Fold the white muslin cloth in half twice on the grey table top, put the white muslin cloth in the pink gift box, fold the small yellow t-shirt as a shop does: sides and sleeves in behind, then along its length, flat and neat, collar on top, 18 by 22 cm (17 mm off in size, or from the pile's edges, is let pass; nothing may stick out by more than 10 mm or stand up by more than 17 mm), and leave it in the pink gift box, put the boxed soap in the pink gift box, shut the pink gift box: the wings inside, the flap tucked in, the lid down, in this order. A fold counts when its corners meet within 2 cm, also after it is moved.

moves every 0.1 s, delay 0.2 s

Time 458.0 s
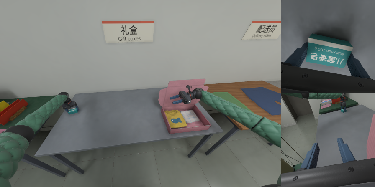C539 R562632392404526488488500599044e674608286 L313703423500600500593500537085e345615304

hold
hold
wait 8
L500486499
L502472498
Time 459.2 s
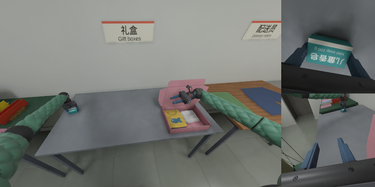C539 R562632392404526488488500599044e674608286 L313703423500600500593500537085e345615304

L509461496500501500500
L519460492500502500500e487489491
L531464488500502500500
L540470485500502500500
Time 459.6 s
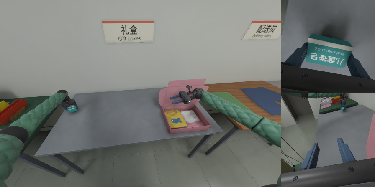C539 R562632392404526488488500599044e674607285 L315692422500600500593500536085e339611298

L546477484500502499500
L548480484500502499500
L549483484500502499500
L550485484
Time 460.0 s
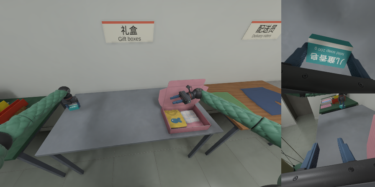C539 R562632392404526488488500599044e674608286 L329682418500600500594500534085e333610291

L549487484500501500500e501502499
L550489484500502500500e502502501
L550491483
L551494483499502499500
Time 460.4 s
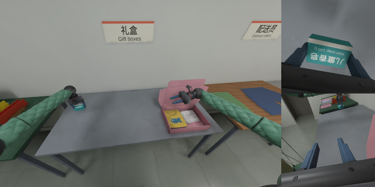C539 R562632392404526488488500599044e674608286 L352676411499600501595501531085e330610285

L552496484499502499500
L551498485500502499500
L551499485500502499500
L552499485500503499500
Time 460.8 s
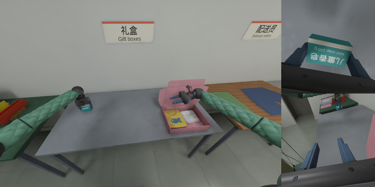C539 R562632392404526488488500599044e674608286 L373674404500600500596500529085e331613284

L550498486500503500500e513510513
L550498486500502500500e514510514
L550498486500502500500e516512515
L552499485
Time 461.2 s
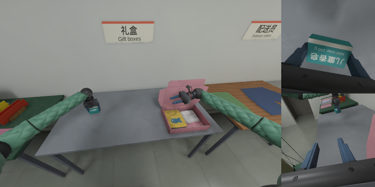C539 R562632392404526488488500599044e674608286 L394674399500600500597500525085e334617287

L550499486500502499500
L549499487500502499500
L551499487500502500500
L550498487500502500500
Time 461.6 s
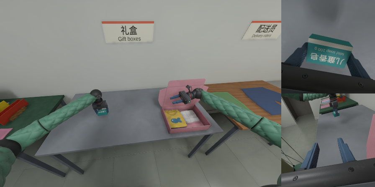C539 R562632392404526488488500599044e673608286 L412673394500600500597500523085e339621290

L551498486
L550498487500502499500e526512520
L550499487
L549498487500502500500
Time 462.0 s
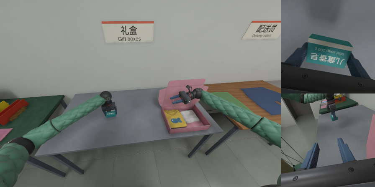C539 R562632392404526488488500599044e673608286 L434673389500600500598500520085e347627296

L550499486500502500500
L550498487500502500500
L550498487
L549498487500501500500
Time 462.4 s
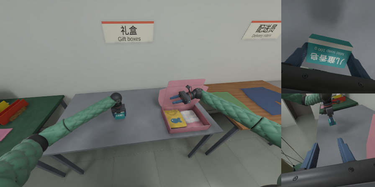C539 R562632392404526488488500599044e673608286 L455674384500600500598500518085e358633303

L551499486500502499500e537511520
L549499487500502499500e536509519
L548498487e538509518
L550498487500501500500
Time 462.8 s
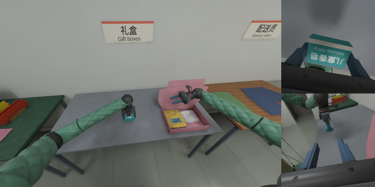C539 R562632392404526488488500599044e673608286 L479673378500600500599500515085e375639312

L551498487500502500500e542506519
L547498487e534493524
L536498490e525489522
L523498494500501499500
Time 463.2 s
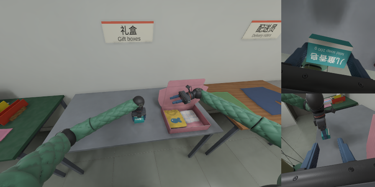C539 R561632392404526488488500599044e672608286 L500674373500600500599500513085e390641320

L511498496500501499500
hold
hold
hold
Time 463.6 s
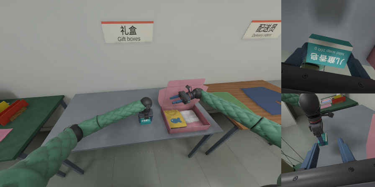C539 R561633392404526488488500599044e672608286 L509674371500600500599500512085e393639322

hold
hold
L499499499
L498499499
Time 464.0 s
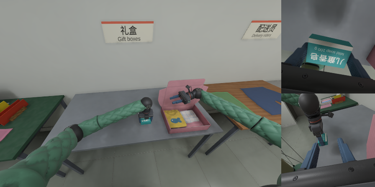C539 R561632392404526488488500599044e672608286 L509674371500600500599500512085e394640323

hold
hold
hold
B500499500
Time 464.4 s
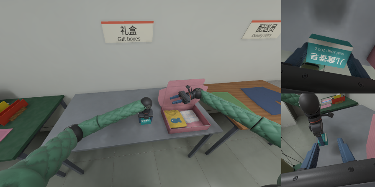C539 R561632392404526488488500599044e672608286 L509674371500600500599500512085e393640322

B500496500
B500491500
B500486500
B500481500
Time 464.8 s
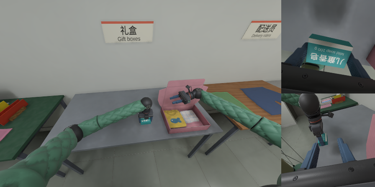C539 R562632392404526488488500599044e673608286 L509674371501600500599499512085e395640322

B500477500
B500473500
B500468500
B500464500
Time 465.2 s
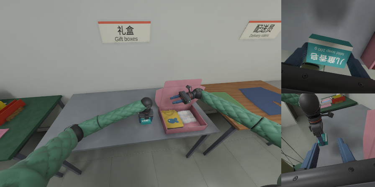C539 R562633392404526488488500599044e671608286 L509674371500600500599500512085e393640322

B500461500
B500458500
B500454500
B500452499
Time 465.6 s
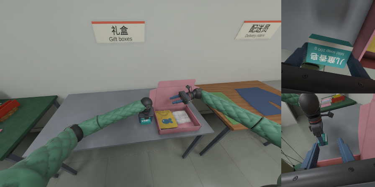C539 R562632392404526488488500599044e673608286 L509674371500600500599500512085e394640322

B500449499
B500448500
B500447500
B500447499
